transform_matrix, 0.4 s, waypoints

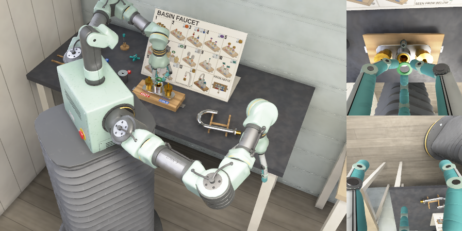R 375 -455 1107, 0 0 -100, 0 100 0, 142, tips 0 -82 147, 71 41 147, -71 41 147. L 416 229 962, 0 0 -100, 88 -47 0, 27, tips 0 22 146, 19 -10 146, -19 -11 146. Base. Camera -341 -1050 2205, 39 59 -71, 85 -52 3
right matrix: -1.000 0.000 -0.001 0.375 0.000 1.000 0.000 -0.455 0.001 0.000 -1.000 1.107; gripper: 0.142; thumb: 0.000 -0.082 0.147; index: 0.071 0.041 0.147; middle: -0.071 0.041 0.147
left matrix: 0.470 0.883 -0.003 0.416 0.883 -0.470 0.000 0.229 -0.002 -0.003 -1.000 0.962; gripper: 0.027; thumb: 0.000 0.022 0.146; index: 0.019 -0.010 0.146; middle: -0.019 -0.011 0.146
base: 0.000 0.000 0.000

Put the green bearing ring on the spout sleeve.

right matrix: -1.000 0.000 -0.001 0.376 0.000 1.000 -0.001 -0.455 0.001 -0.001 -1.000 1.107
left matrix: 0.469 0.883 -0.003 0.416 0.883 -0.469 -0.001 0.231 -0.002 -0.003 -1.000 0.962; gripper: 0.013; thumb: 0.000 0.017 0.144; index: 0.012 -0.006 0.143; middle: -0.012 -0.006 0.143
base: 0.000 0.000 -0.001
